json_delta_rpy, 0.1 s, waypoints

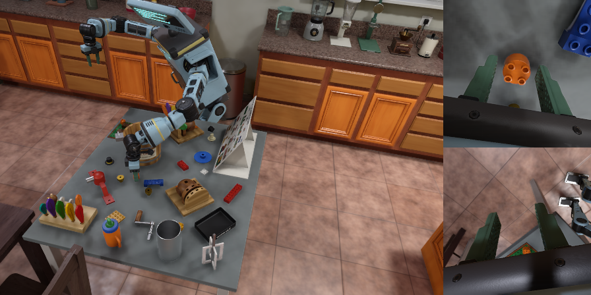R 541 -257 282, 0 -1 -100, -95 -31 0, 44. L 539 540 20, 0 -1 -100, 28 96 -1, 48. Base. Camera 785 1766 1202, -40 -67 -63, -88 47 7

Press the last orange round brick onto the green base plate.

{"right": {"position": {"x": -0.6, "y": 0.5, "z": -0.4}}, "left": {"rotation": {"roll": 0.0, "pitch": -0.1, "yaw": -0.1}, "grip": 0.07}, "base": {"forward": 0.0, "left": 0.4, "turn_left": 0.0}}
